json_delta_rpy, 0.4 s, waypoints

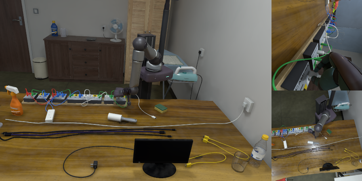R 32 -309 831, -70 37 -61, -46 -89 -2, 2, tips 14 36 123, 16 61 125, 6 45 63, -10 43 56, -22 42 51. Base. Camera 1432 -1001 1647, -77 47 -43, 49 87 7

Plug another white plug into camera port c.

{"arm": {"position": {"x": -0.2, "y": -0.1, "z": -0.4}, "rotation": {"roll": -0.4, "pitch": -0.9, "yaw": 0.0}, "grip": 0.08, "thumb": {"thumb_x": 0.0, "thumb_y": -5.1, "thumb_z": 0.4}, "index": {"index_x": -0.5, "index_y": 4.6, "index_z": 0.2}, "middle": {"middle_x": -0.1, "middle_y": 0.1, "middle_z": 0.1}, "ring": {"ring_x": 0.3, "ring_y": -0.3, "ring_z": 0.1}, "little": {"little_x": 0.7, "little_y": -0.8, "little_z": 0.6}}, "base": {"forward": -0.1, "left": 0.0, "turn_left": 0.0}}
